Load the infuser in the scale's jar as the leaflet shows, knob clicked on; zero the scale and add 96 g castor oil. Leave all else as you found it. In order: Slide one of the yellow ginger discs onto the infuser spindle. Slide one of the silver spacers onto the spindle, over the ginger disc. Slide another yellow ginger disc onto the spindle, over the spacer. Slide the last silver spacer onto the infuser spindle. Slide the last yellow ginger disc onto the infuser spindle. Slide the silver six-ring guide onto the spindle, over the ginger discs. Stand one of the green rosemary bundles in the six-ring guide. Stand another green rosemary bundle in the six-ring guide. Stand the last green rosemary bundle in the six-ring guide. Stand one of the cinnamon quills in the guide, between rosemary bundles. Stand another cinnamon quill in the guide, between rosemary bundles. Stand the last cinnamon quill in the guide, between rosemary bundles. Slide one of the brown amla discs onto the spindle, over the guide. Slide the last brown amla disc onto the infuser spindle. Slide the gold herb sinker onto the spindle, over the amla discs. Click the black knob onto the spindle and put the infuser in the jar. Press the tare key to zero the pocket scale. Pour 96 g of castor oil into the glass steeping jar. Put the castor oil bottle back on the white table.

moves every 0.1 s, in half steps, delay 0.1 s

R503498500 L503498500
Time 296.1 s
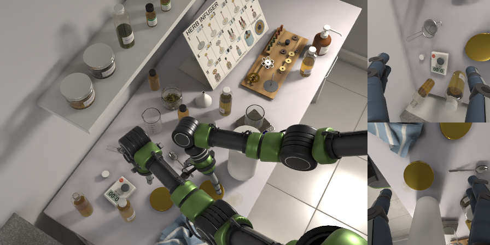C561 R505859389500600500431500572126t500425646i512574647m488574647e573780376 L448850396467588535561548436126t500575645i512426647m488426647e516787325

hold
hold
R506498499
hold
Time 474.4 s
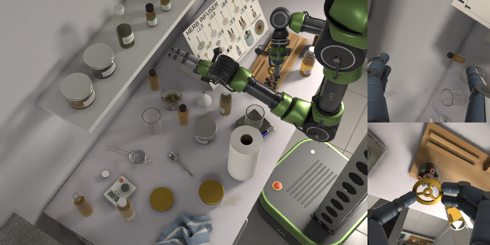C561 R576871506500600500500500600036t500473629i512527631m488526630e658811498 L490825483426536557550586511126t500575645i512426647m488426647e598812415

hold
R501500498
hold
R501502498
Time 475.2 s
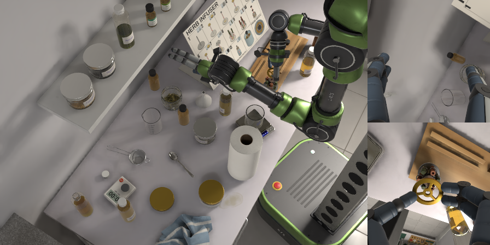C561 R575874506501600498501502600036t500473629i512527631m488526630e657811499 L490825483426536557550586511126t500575645i512426647m488426647e598812415

R503532500
R503540500
R503548500
R503544500
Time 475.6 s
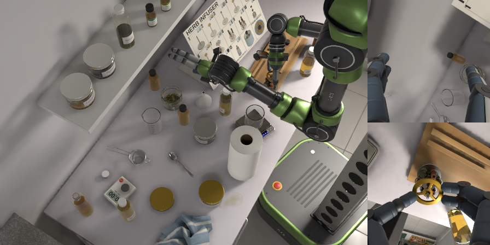C561 R575880506501600497501503600036t500473629i512527631m488526630e656810499 L490825483426536557550586511126t500575645i512426647m488426647e598812415

hold
R501512498
hold
hold
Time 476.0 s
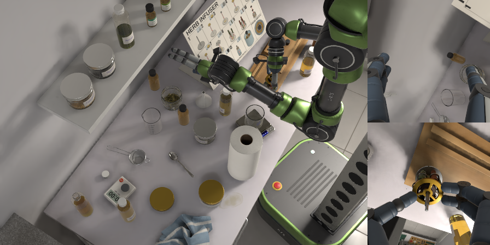C561 R575885506501600497501503600036t500473629i512527631m488526630e655810499 L489825483426536557550586511126t500575645i512426647m488426647e598812415

hold
Rt500507497i500494498m500495499
Rt500503499i500498500m500498500
Rt500499500i500501500m500501500
Rt500498500i500502500m500502500
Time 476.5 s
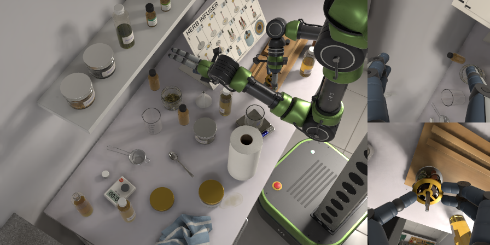C561 R575885506501600497501503600036t500473629i512527631m488526631e655810499 L490825483426536557550586511126t500575645i512426647m488426647e598812415

Rt500496500i500504500m500504500
Rt500496500
hold
Rt500498501
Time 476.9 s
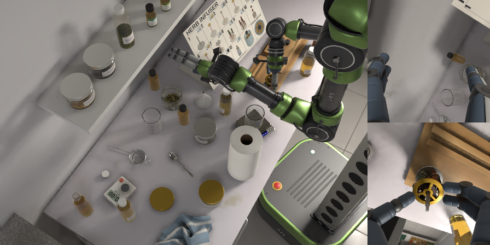C561 R575885506501600497501503600044t500469629i512530631m488530631e655810499 L490825483426536557550586511126t500575645i512426647m488426647e598812415

R502498501m500501500
R502482501
R502464501
R503464500
hold
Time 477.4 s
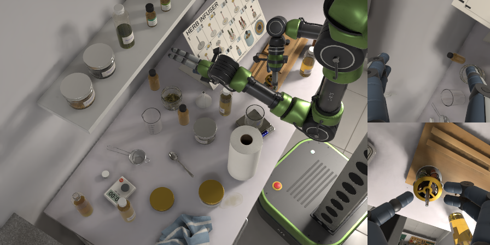C561 R575882506501600497501503600046t500468630i512531631m488531631e655810499 L489825483426536557550586511126t500575645i512426647m488426647e598812415

hold
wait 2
Rt500499501i500502501m500501501
Rt500490509i500510509m500510509
Rt500475516i500525516m500525516
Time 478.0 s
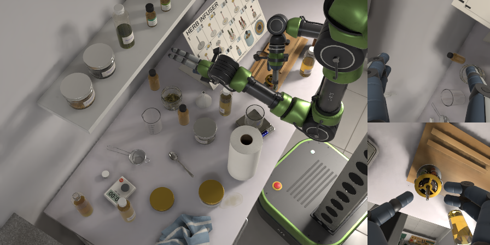C561 R575880506501600497501503600048t500467631i512532632m488532632e656810499 L490825483426536557550586511126t500575645i512426647m488426647e598812415

Rt500466514i500536514m500536514
Rt500472507i500530506m500530506
Ri500517500
Rt500491499i500507499m500507499
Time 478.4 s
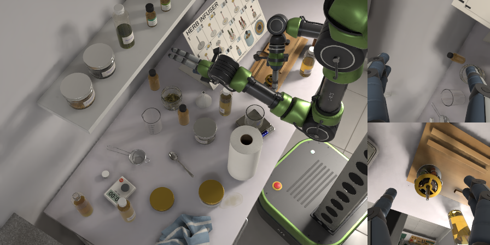C561 R575880506501600497501503600122t500431646i512570647m488570647e656810499 L490825483426536557550586511126t500575645i512426647m488426647e598812415

hold
hold
R501478498t500508500i500492500m500491500
R503458500t500512500i500488500m500487500
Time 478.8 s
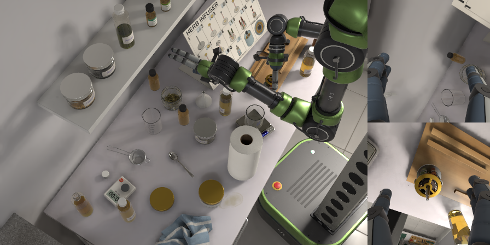C561 R575880506501600497501503600126t500425646i512574647m488574646e656810499 L490825483426536557550586511126t500575645i512426647m488426647e598812415

R502442501t500511500i500489500m500488500
R504440505500502500500t500510500i500489500m500489500
R508448516500504500500t500511500i500489500m500488500
R513460527500508500500t500511500i500489500m500488500
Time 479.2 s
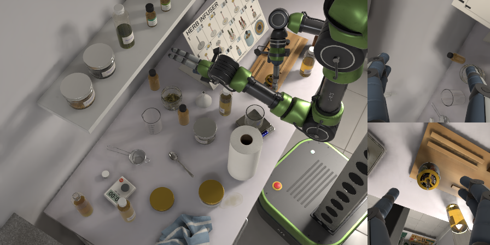C561 R575871507501600497501503600101t500440646i512558647m488557647e657811499 L490825483426536557550586511126t500575645i512426647m488426647e598812415

R519480538500510500500t500510500i500489500m500488500
R522498548500512500500t500510500i500489500m500488500
R524510552502514501500t500511500i500489500m500488500
R523514554502514501500t500511500i500488500m500488500
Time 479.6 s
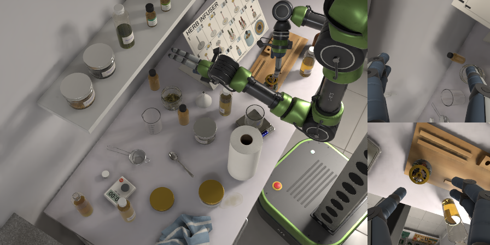C561 R578868513501600497507503600073t500453646i512545647m488542647e658811499 L490825483426536557550586511126t500575645i512426647m488426647e598812415

R523516554503514500500t500511500i500488500m500488500
R525516555503514500500t500512500i500488500m500488500
R525518555503514500500t500512500i500488500m500488500
R525518555502514501500t500511500i500489500m500495500
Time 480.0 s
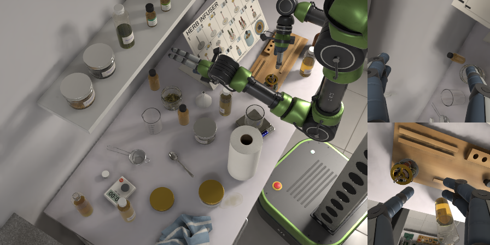C561 R582871522500600497515502599045t500467646i512531647m488528647e660811500 L490825483426536557550586511126t500575645i512426647m488426647e598812415

R524518552500514500500t500506500i500494500m500496500
R524516552500514500500t500503499i500498499m500497499
R523516554503514500500t500506498i500496499m500494499
R525516555503514500500t500502500i500499500m500499500
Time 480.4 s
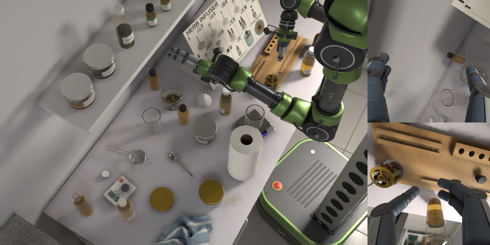C561 R585874531500600497523503597030t500476646i512523646m488522646e660811501 L490825483426536557550586511126t500575645i512426647m488426647e598812415

R525516555503514500500
R523516554502514501500
R523516554502514501500t500499500
R523516554503514500500
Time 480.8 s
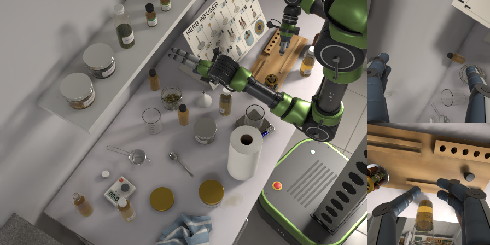C561 R589877540500600498530502595028t500477646i512522647m488522646e660811503 L490825483426536557550586511126t500575645i512426647m488426647e598812415

R525516555503514500500
R525518555503514500500
R523516554500514500500
R523516554500514500500
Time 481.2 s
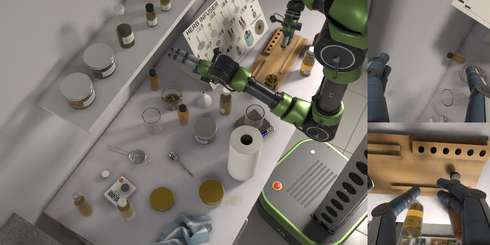C561 R593880549500600499538501592028t500477646i512522647m488522647e660811505 L490825483426536557550586511126t500575645i512426647m488426647e598812415

R523516554502514501500
R524518552503514500500
R520522544503512500500
R516524536
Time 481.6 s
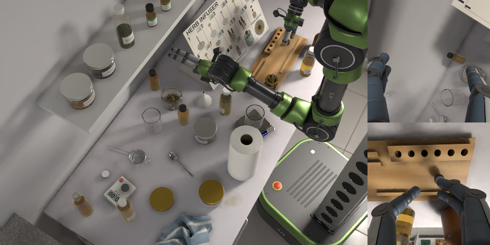C561 R596883558500600499545501589028t500477646i512522647m488522647e659810509 L490825483426536557550586511126t500575645i512426647m488426647e598812415

R509518521
R507510510500502500500
hold
hold
